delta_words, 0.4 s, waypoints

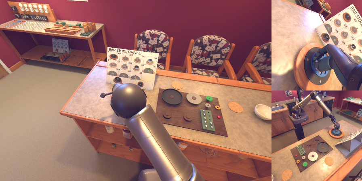R -118 712 589, 10 99 3, -30 0 96, 6, tips 15 36 124, 23 54 124, 6 60 126, -10 43 56, -22 41 51. Base. Camera 774, 0 73 68, 100 0 0

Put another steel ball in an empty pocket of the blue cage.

R down 1 open 12t500493500i500508500m500506500r500500502l500500502
